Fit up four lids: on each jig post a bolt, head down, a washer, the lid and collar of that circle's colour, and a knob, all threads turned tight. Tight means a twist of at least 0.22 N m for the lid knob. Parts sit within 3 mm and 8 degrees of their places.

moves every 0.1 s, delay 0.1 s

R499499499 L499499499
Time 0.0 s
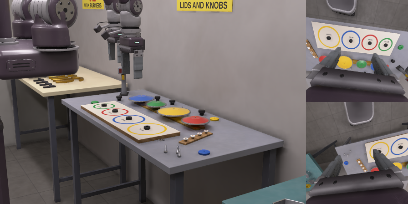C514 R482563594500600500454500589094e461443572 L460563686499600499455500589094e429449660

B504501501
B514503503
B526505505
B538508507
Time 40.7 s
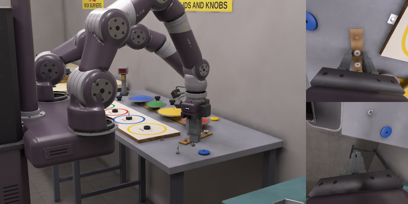C514 R534610555500600500560500580003e500495532 L539627622500600500444500583033e485529606

hold
hold
hold
L499498500
L499493500500500500495
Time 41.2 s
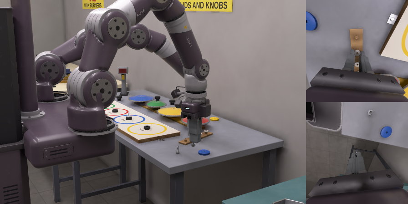C514 R534610555500600500560500580003e500495532 L539627622500600500444500583018e485529606

L499486500
L499477500
L499472499
L499473499
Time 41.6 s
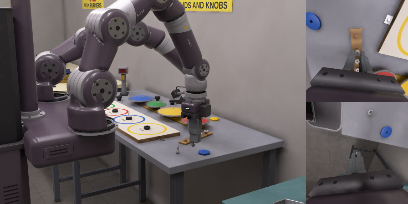C514 R534610555500600500560500580003e500495532 L539621622500600500444500583018e484525606

L499479500
L499489500
hold
hold
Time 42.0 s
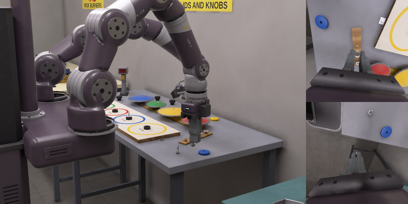C514 R534610555500600500560500580003e501495532 L539613622499600500444500583018e482520605

L499499500
B500504500
B500512500
B500521500
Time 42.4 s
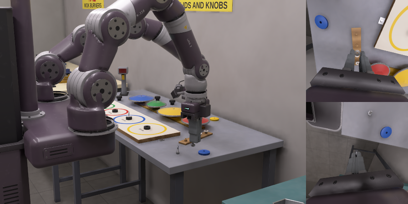C514 R534610556500600500560500580003e500495532 L539613623499600500444499583018e482520606

B500530501
R498499502 B499537501
B499545501
B500550501
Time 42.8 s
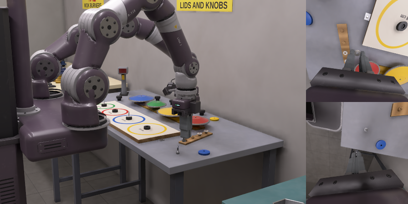C514 R526610569500600500560500580003e494495543 L531613635499600500444500583018e475520617

B500556501
B499561501
B499565501
B500567501
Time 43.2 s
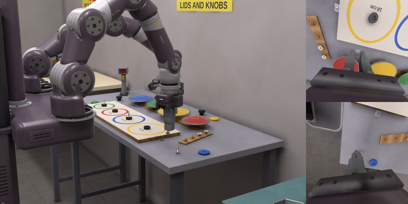C514 R513610591500600500560500580003e481495564 L518613657499600500444500583018e462520638

B500567501
B499568501
B499568501
B500566501
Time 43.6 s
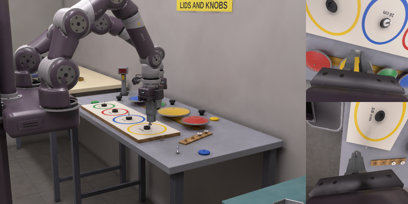C514 R497610617500600500559500580003e465495590 L502613684499600500444500583018e446520664

B500564501
B499559501
B499554501
B499549501
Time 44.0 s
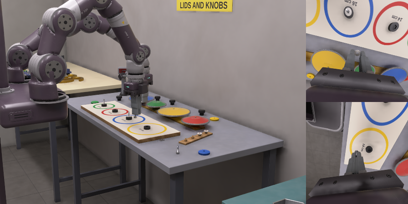C514 R482610641500600500559500581003e451495614 L487613708499600500443500582018e431520688

B500542501
B500535501
B500527500
B500518500
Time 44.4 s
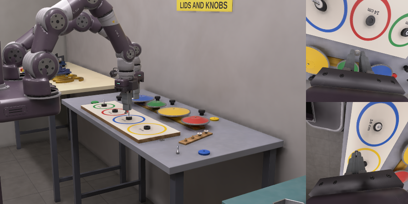C514 R473610657500600500559500581003e440495631 L477613723500600500443500582018e421520704

B500510500
B503504500
B513500500
B528500500
